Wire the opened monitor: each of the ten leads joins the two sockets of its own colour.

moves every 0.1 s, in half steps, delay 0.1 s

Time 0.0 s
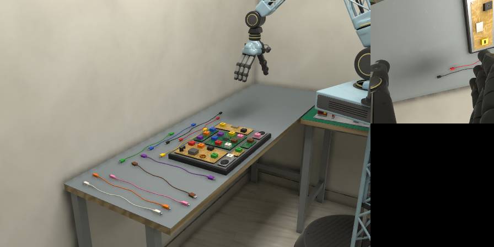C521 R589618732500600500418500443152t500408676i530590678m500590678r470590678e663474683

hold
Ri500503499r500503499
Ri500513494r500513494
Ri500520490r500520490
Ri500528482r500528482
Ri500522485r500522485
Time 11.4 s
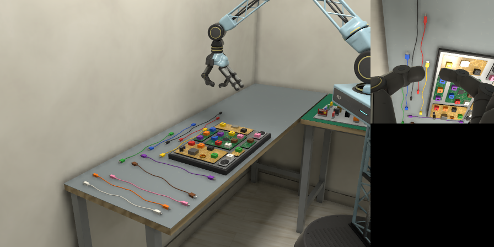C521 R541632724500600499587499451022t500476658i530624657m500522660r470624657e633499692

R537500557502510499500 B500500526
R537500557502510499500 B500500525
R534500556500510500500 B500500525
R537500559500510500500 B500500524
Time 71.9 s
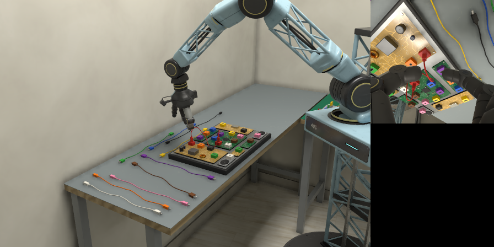C521 R503654646515599507474497596033t500470658i530625657m500527660r470625656e563515583

R496498476500496500500 B503500492
R497500478500496500500 B502500494
R498500482 B501500495
R497500484500498500500 B501500497
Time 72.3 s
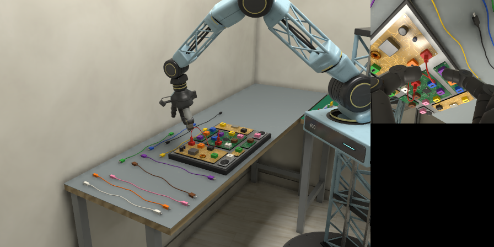C521 R502654644515599507473497596033t500470658i530625657m500527660r470625656e563514582

R495500487 B501500498
R497500491500498500500
R499500492
hold
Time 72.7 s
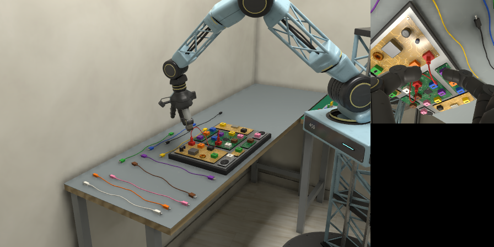C521 R501654643515599508472497596033t500470658i530625657m500527660r470625656e562514581

R499500496500498500500
hold
hold
R500498500t500501500
R500486500
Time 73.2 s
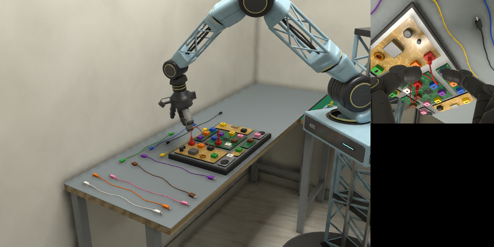C521 R501654642515599508471497596033t500470658i530625657m500527660r470625656e563514581

R496474499501502502500t500505498i500497503m500492497r500496503
R480472496499512504500t500501500i500500501m500499500r500499500
R459482493499522509500t500504498i500498501m500495498r500499501
R430508488499536515500t500509497i500496503m500487495r500496504
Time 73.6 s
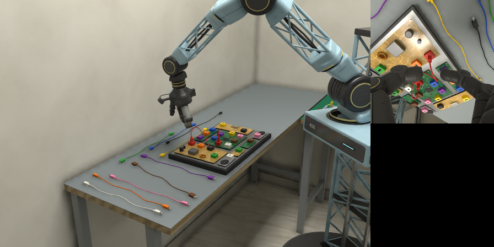C521 R498649641513599507477496597027t500473657i530624658m500523659r470623658e564513580

R409532483499550522500t500500501i500502498m500501501r500501499
R393556478500558525500i500505496
R384570476505562528500i500509492r500503497
R384578476510562528500i500505496
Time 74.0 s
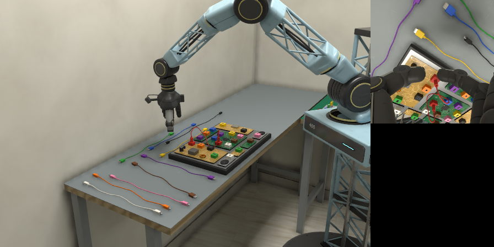C521 R478657638500600505514495599024t500475658i530622660m500522659r470623658e554524577

R390578476511560526500t500499500m500502501
R409568481510550522500
R431558484510536518500
R459542491508522512500
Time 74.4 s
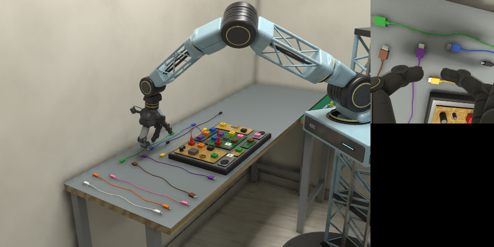C521 R459671634489599513550494587028t500473658i530624658m500524660r470624657e546539569

R479526495504510507500
R494512500501504504500
hold
hold
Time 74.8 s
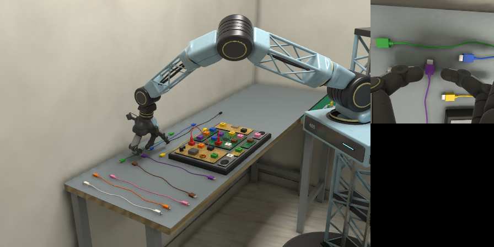C521 R453677633486597518559494580028t500473658i530623658m500525660r470624657e542546565

hold
hold
hold
R500504500494500496500
R502510499486500490500
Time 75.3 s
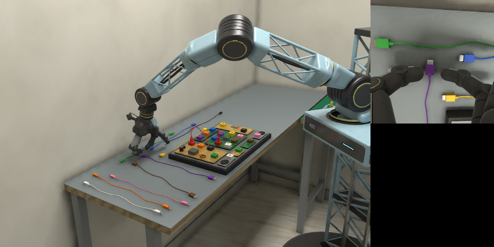C521 R453677632485597518559494581028t500473658i530623658m500525660r470624657e542546565

R502520499478500484500
R501524497475502481500
R501522497480502484500
R501516497489500491500
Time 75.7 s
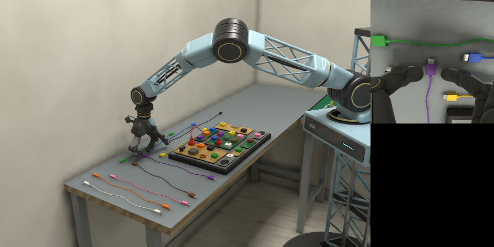C521 R453682632497600503560499580028t500473658i530623659m500525660r470624657e538552577

R501510497
R500506500
hold
Ri500502498
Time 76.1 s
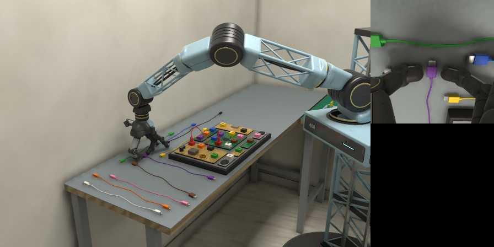C521 R454684631500600500559500580028t500473658i530623658m500525660r470624657e537554578

Ri500503497
hold
Ri500504496
Ri500504495
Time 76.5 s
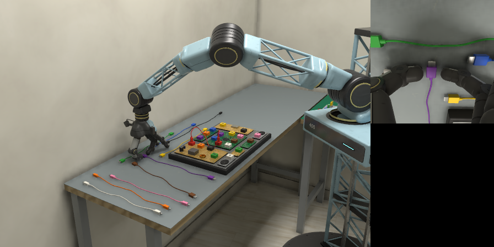C521 R453684631500600500559500580028t500473658i530623658m500525660r470624657e537554578

R500502500i500505495
Ri500505494
R500502500i500504494
Ri500504494
Ri500504494
Ri500505493
Rt500503500i500502497m500497500
Rt500505500i500502498m500495500
Ri500501499
R500502500t500504500m500495500
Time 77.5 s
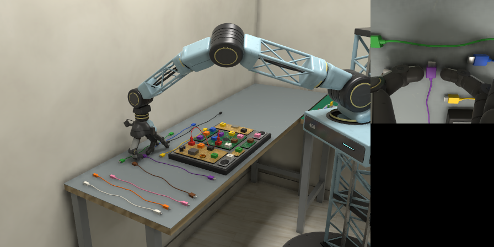C521 R454684631500600501559500580022t500476658i530623658m500522660r470624657e537554578

Rt500503500m500495500
Rt500503500m500495500
Rt500503500m500495500
Rt500501500m500499500
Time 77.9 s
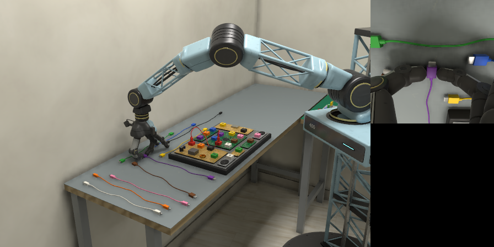C521 R454684631500600501559500580015t500478658i530623658m500517660r470624657e537554578

Rt500501499i500501499m500497499r500499501
R500500500t500503498i500497502m500494497r500495505
Ri500492506m500493497r500493506
Rt500504498i500490508r500493506
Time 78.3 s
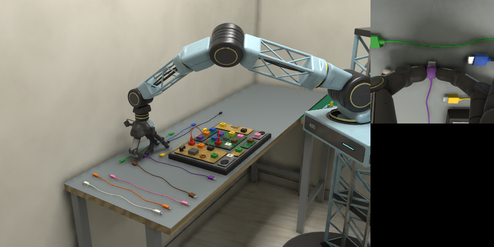C521 R454684632500600501560500580013t500479658i530622659m500515660r470623659e537554578

Ri500489509r500492506
Ri500490508r500492506
Ri500490507r500492506
Ri500499501r500499501
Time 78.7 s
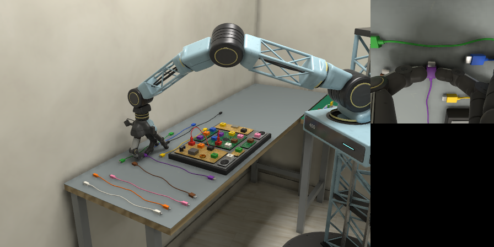C521 R454683632500600502560499580012t500479658i530617664m500515660r470616665e537554577

Ri500502499r500504497
hold
Ri500502499r500504497
Ri500502499r500503497
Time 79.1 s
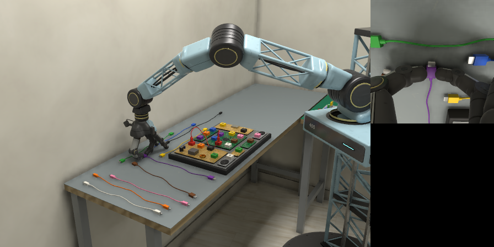C521 R453684631500600501559499581012t500479658i530620661m500515660r470620661e537554577

R500502500r500502498
Ri500501499r500502499
hold
hold
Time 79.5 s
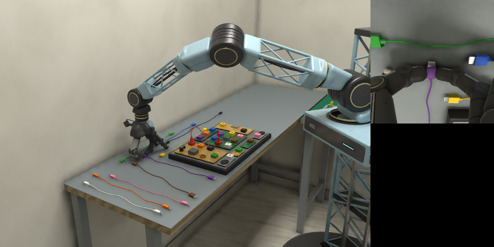C521 R453684631500600501559499581012t500479658i530621661m500515660r470621661e537554578

Rr500504496
Rr500502498
hold
Rr500499501
R500500500500500500500i500504497r500502498
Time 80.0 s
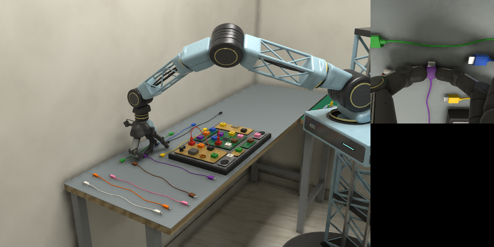C521 R453684631500600501559499581012t500479658i530620661m500515660r470623658e537554577

R500496500i500506494r500503498
R502492499498500501500
R508476499496492501500
R520460495498482501500
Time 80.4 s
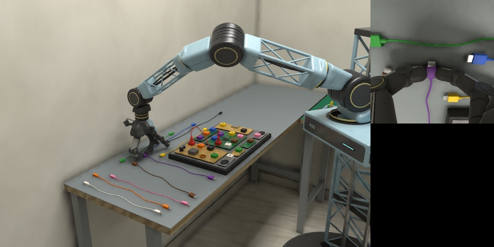C521 R454682631500600501557500582012t500479658i530625656m500515660r470626655e538552578

R537450490498464501500
R555448481499446498500
R569458480499432498500
R576474476499426498500
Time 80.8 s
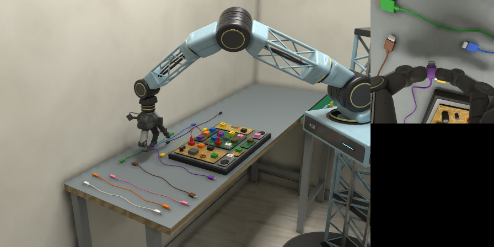C521 R463672629500600500531500595012t500479658i530626655m500515660r470626655e543541577

R571494480499434498500
R556506485499448498500
R535514490499466498500
R518516496499484498500
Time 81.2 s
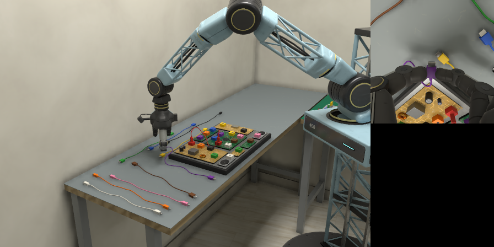C521 R476672625500600499487501599012t500479658i530626655m500515660r470626656e552527580

R508510499
R502504499
hold
R500500500
hold
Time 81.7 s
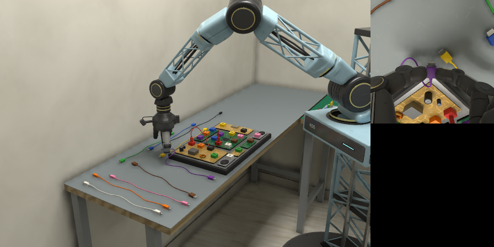C521 R478673625501600499483501599012t500479658i530626655m500515660r470626656e552527581

R500502500
R500504500
R500510500501500502500
R503516501502500506500
R503520501502500512500
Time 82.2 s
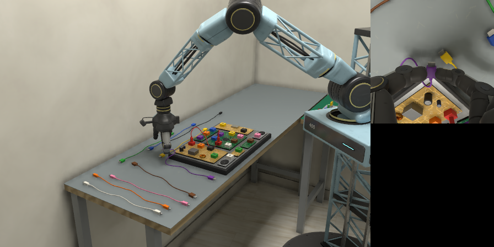C521 R478674625500600499483501599012t500479658i530626655m500515660r470626656e551527581

R503520501502500518500
R501518502501500527500
R502516499501502534500
R503512501501502534500
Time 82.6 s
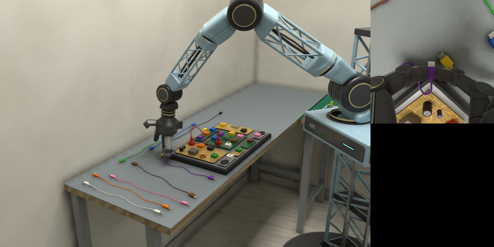C521 R477679625484599500483497599012t500480657i530626655m500515660r470626656e555522588

R505512502502502529500
R503510501500502525500e529480591
R503506501500502519500e526490586
R503502501499500511500
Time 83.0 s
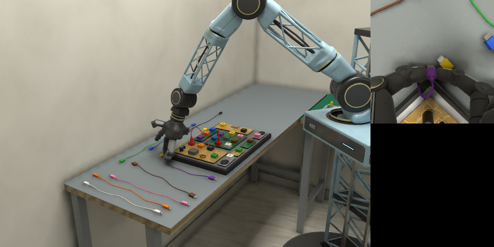C521 R477681625465594502486493599012t500480657i530626655m500515660r470626656e561518604

hold
R502502499499500503500
hold
hold
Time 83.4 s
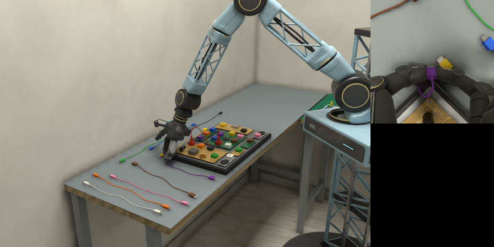C521 R477681625462592502486492599012t500480657i530626655m500515660r470626656e562518609

R498500501t500504499i500498502r500498502
R496498499497500499500t500513494i500496504m500480488r500495505
R491496499498500494500t500520488i500493506m500469478r500492507
R486490496499498490500t500523486i500493506m500466474r500491507
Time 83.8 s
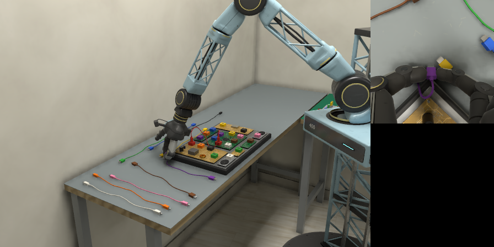C521 R477681625462593501486493599011t500480657i530625657m500515660r470625657e562518609

R483486493500498487500i500492506r500492506
R482484496499500485500i500492506m500466475r500492506
R477480495500500475500i500492506r500492505e471526421
R470474491498498465500i500492505r500492505e463540430
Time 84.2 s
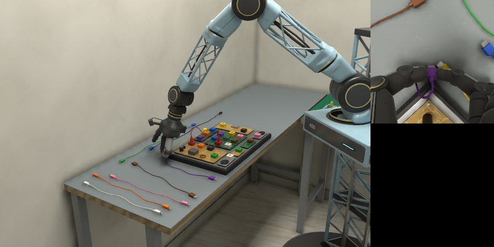C521 R473678624472596499485496599010t500481657i530615665m500515660r470613666e556521590

R470474493500498462500i500492505r500492505e461548448
R476480498501498466500i500492505r500492505e465548466
R485486499502500476500i500492505r500492505e475538481
R493494498i500492505r500493504e489520491
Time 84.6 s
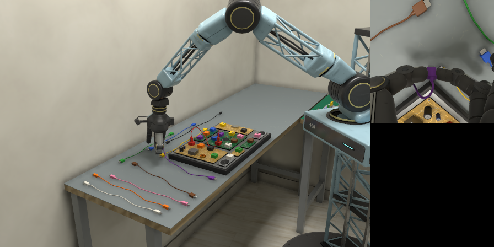C521 R469673623495600499483500599010t500481657i530606670m500515660r470605671e551528583

Ri500491504e497506497
hold
hold
Ri500515492r500515491
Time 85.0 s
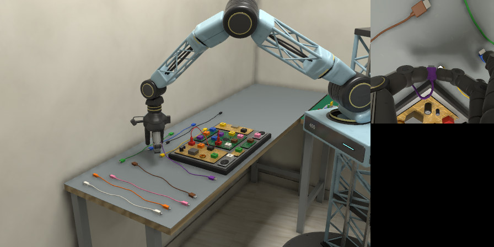C521 R468673623499600500483500599010t500481657i530596675m500515660r470598675e549531582

Ri500521487r500521487
Ri500521487r500521486
Ri500517488r500516487
Rr500510491
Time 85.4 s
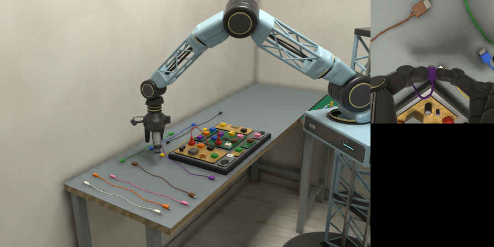C521 R468673623499600500483500599010t500481657i530613665m500515660r470617664e549531582

Ri500508493
hold
hold
hold
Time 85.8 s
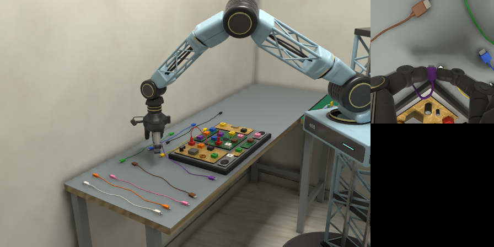C521 R468673623499600500483500599010t500481657i530625656m500515660r470623659e549531582

R507484496499494498500
R515466488499490498500
R528438478500482500500
R541416467500472500500
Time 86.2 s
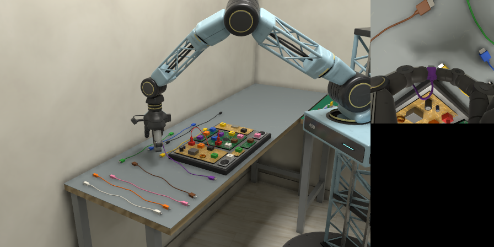C521 R470668621500600499478500598010t500481657i530626655m500515660r470623659e553525581

R553396458500466500500
R561388451501464497500
R572394444501462497500
R580404437501464497500
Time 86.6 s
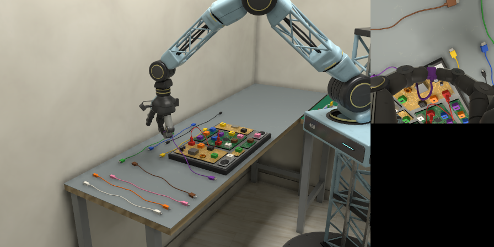C521 R482646612499600500455500589010t500481657i530626655m500515660r470623658e571505577

R588412431499464498500
R593420426499466496500
R598428422501466496500
R599432419501466496500
